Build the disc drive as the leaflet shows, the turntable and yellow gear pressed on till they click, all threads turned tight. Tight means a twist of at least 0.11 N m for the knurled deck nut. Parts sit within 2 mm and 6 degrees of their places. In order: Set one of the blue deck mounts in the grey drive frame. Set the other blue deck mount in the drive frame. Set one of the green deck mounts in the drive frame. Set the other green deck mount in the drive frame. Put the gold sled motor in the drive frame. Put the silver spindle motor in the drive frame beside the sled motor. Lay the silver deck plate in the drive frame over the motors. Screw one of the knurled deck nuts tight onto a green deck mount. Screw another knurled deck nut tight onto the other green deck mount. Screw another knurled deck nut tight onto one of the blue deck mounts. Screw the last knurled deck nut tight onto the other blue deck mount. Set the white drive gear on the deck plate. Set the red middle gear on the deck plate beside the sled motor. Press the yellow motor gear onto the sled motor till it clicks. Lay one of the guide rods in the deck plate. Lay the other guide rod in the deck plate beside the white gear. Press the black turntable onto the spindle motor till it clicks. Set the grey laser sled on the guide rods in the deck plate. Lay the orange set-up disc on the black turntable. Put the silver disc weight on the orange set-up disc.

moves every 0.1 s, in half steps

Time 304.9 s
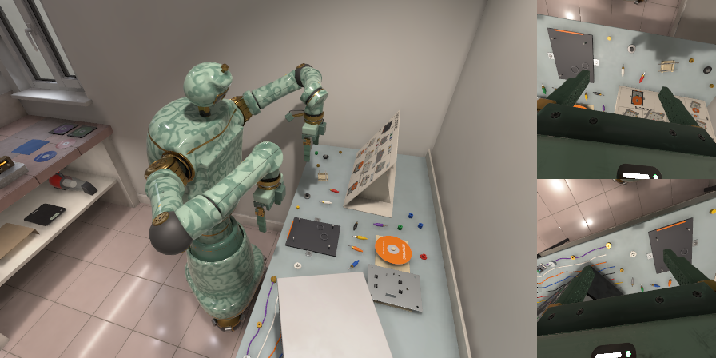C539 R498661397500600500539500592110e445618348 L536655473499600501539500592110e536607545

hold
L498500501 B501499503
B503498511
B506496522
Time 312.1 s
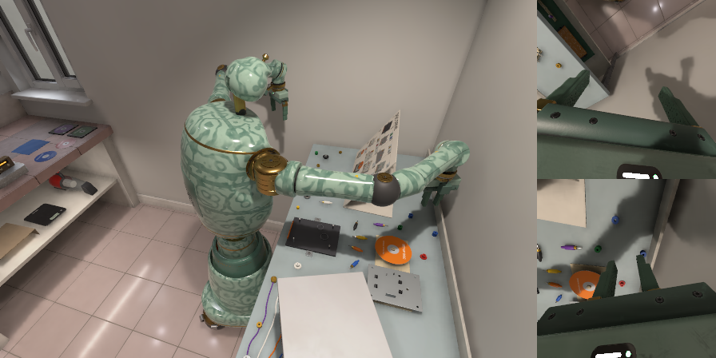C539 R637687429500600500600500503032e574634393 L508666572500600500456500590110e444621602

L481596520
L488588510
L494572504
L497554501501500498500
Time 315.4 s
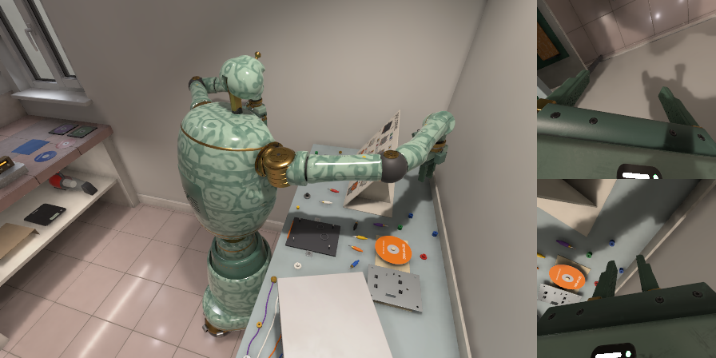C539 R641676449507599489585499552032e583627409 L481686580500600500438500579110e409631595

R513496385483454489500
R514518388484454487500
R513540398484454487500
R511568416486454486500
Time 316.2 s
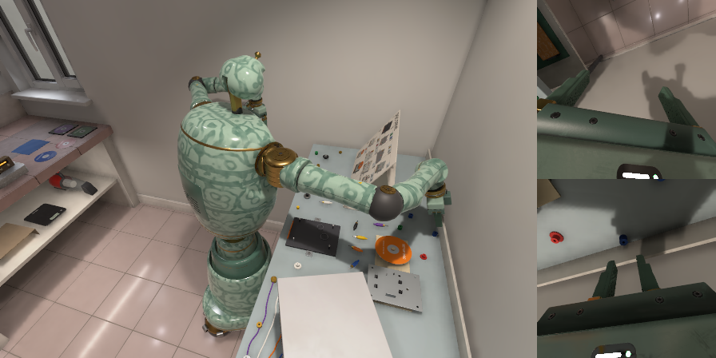C539 R646701419536592485536501593032e572636382 L481686580500600500438500579110e409631595

R501558498498476490500
R500532500499486494500
hold
hold
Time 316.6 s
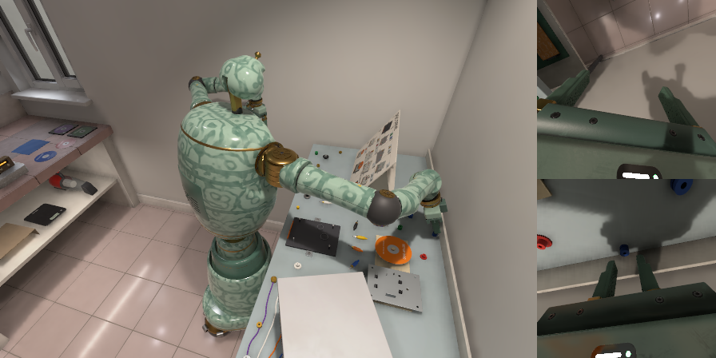C539 R646707419541591488528500596032e571638380 L481686580500600500438500579110e409631595

hold
hold
R504516498
R507532495
R504536495
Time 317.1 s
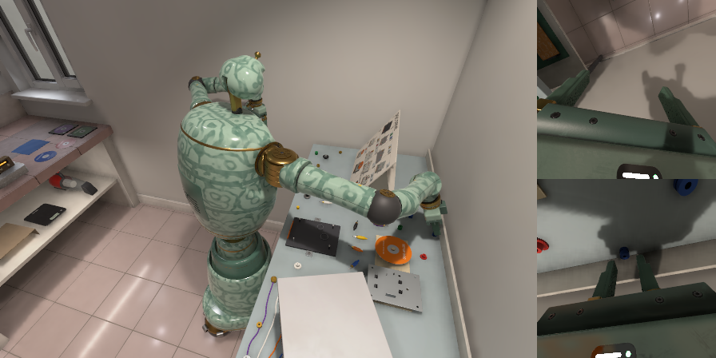C539 R647711419540591488528500596032e571639381 L480686580500600500438500579110e409631595

R503528497
R500516500
hold
hold
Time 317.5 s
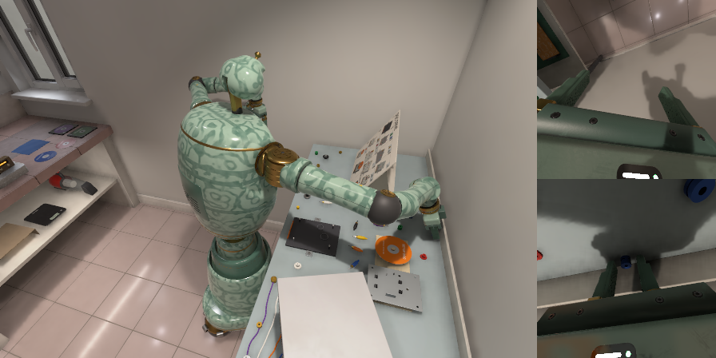C539 R647715419540591488528500596032e572640382 L481686580500600500438500579110e409631595

R498498499498500499480
hold
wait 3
R500500500500500500495
hold
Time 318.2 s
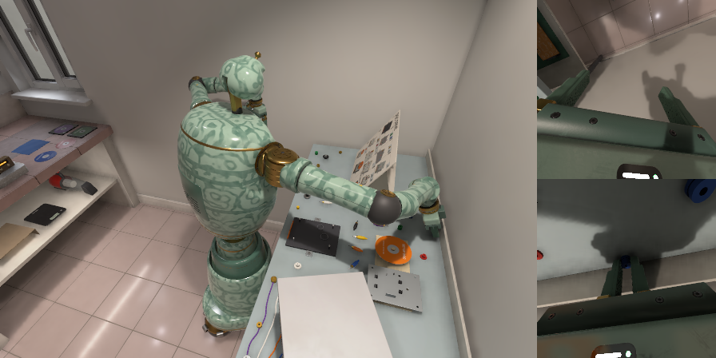C539 R647715419541590487528501596015e572640382 L481686580500600500438500579110e409631595

hold
R498488499
R498478499
R500466500
R499458502
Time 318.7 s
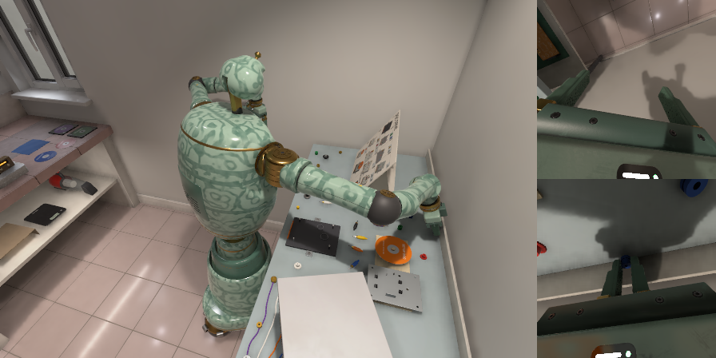C539 R647711418541590487528501596015e571639381 L481686580500600500438500579110e409631595

R498440499
R498422499
R500416500
R500422500
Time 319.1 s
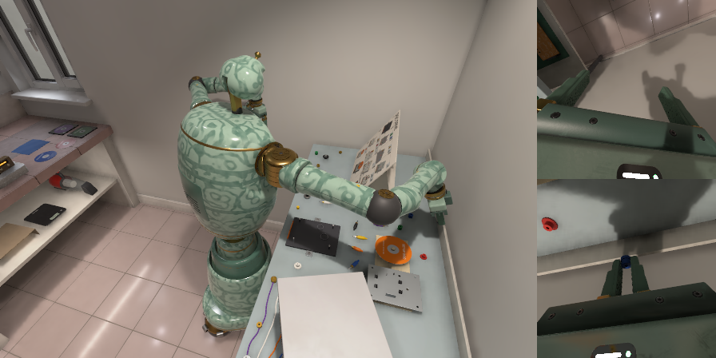C539 R647696418541590487528501596015e570636379 L480686580500600500438500579110e409631595

R500436500
R500450500
R500472500
hold
